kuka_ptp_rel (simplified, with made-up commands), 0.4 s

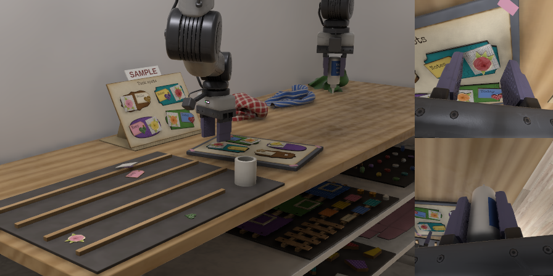R joints 17 71 -112 131 -5 -59 -13, 24 -321 184, 0 0 -100, -92 -39 0, 31. L joints 1 8 -64 83 4 -77 -43, 201 -19 46, -1 1 -100, 96 -28 -1, 51. Torso joints 741. Base. Camera -656 1204 441, 57 -78 -26, -81 -59 0

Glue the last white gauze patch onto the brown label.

R: PTP_REL {A1 -0.03, A2 0.12, A3 -0.03, A4 0.01, A5 -0.06, A6 0.06, A7 0.00}
R: GRIP(28.0)
L: PTP_REL {A1 6.16, A2 13.78, A3 -1.89, A4 9.83, A5 13.32, A6 -2.57, A7 -21.10}
